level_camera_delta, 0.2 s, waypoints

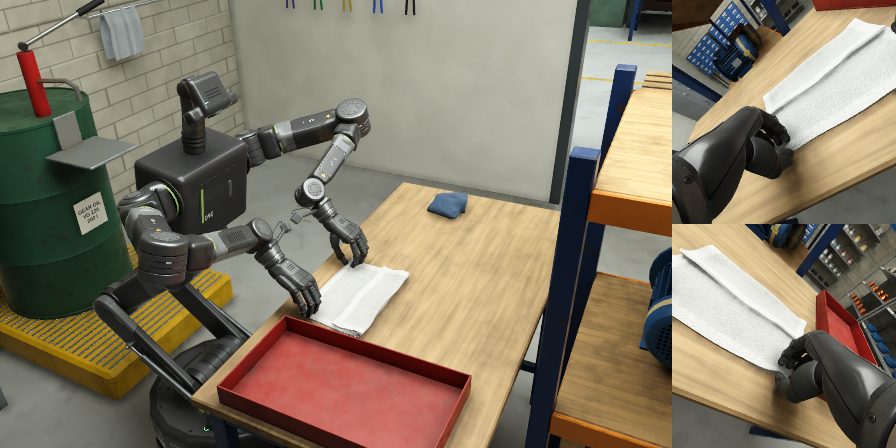R -125 940 1225, 9 99 -5, 85 -10 -51, 14, tips 16 38 120, 21 65 124, 4 69 124, -12 70 122, -28 72 110. L -12 940 1418, 9 99 -5, -85 10 51, 12, tips 16 -38 120, 21 -64 123, 4 -67 124, -13 -69 122, -28 -71 109. Base. Camera 953, -2 50 87, 100 5 0

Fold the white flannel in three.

R503501498500500500486t502516494i499489497m500493499r500495500l500496500 L503501499501500500488t502485495i499510498m500506499r500504500l500505500 B500500500
